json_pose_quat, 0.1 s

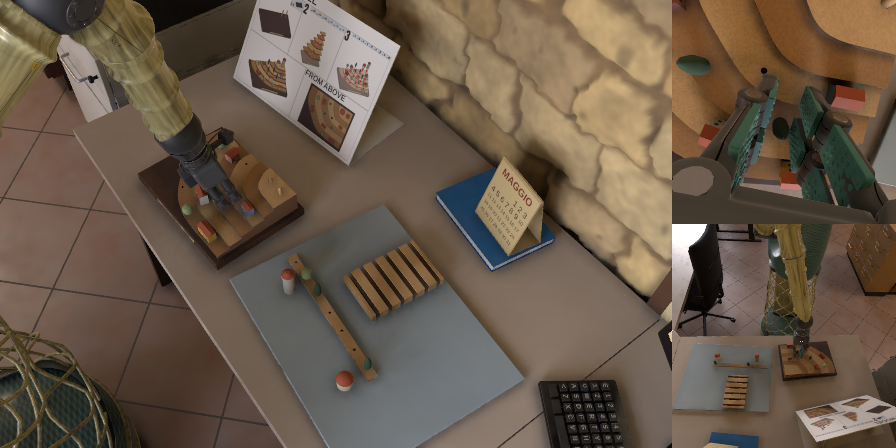R 689 11 84, 26 0 -96, 0 -100 0, 22. Base. Camera 427 -887 1217, 30 51 -81, 86 -51 0
{"arm": {"position": [0.689, 0.011, 0.084], "rotation": [0.002, 0.991, 0.000, 0.133], "gripper": 0.022}, "base": [0.000, 0.000, 0.000]}

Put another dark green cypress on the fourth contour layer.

{"arm": {"position": [0.689, 0.009, 0.084]}}
